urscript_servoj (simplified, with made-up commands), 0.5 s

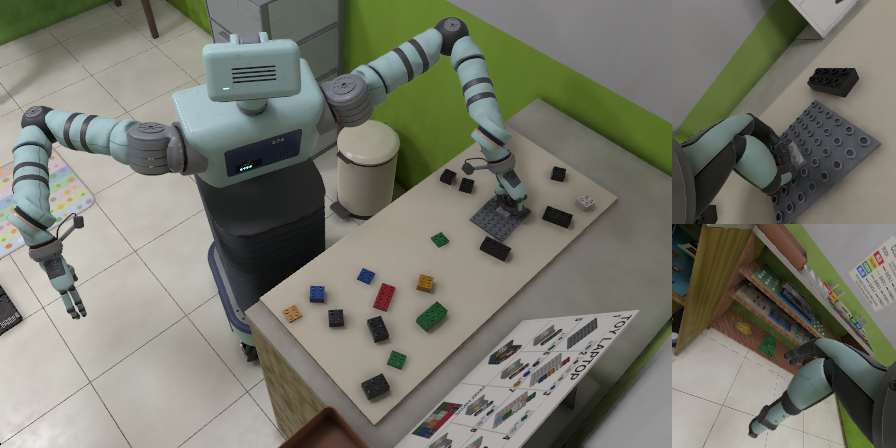R joints -56 51 65 134 106 -63 11, 261 -500 822, 0 1 -100, 100 0 0, 81, tips 13 -10 103, 18 89 104, 3 90 105. L joints 111 126 -109 120 -127 52 -141, 456 506 841, 2 0 -100, -93 -37 -2, 0, tips 15 -34 89, 16 -42 89, 5 -37 56. Torso joints 112. Base. Camera 1048 -216 1892, -55 24 -80, 41 91 0
right: servoj([-0.9734, 0.8817, 1.1393, 2.3309, 1.8572, -1.0946, 0.1937])
right: rq_move(0)
right: set_thumb([0.013, -0.010, 0.103])
right: set_index([0.018, 0.089, 0.104])
right: set_middle([0.003, 0.090, 0.105])
left: servoj([1.9438, 2.1909, -1.9072, 2.1002, -2.2182, 0.9076, -2.4608])
left: rq_move(255)
left: set_thumb([0.015, -0.034, 0.089])
left: set_index([0.016, -0.042, 0.089])
left: set_middle([0.005, -0.037, 0.056])
set_torso([0.112])
set_base([0.000, 0.000, 0.0000])

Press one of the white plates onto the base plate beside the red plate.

right: servoj([-0.9770, 0.8755, 1.1498, 2.3321, 1.8693, -1.0971, 0.1870])
left: servoj([2.0032, 2.2178, -1.8962, 2.1116, -2.1935, 0.9966, -2.5415])
left: set_thumb([0.016, -0.039, 0.086])
left: set_index([0.017, -0.040, 0.087])
left: set_middle([0.005, -0.036, 0.056])
set_torso([0.111])
set_base([0.000, 0.000, -0.0003])
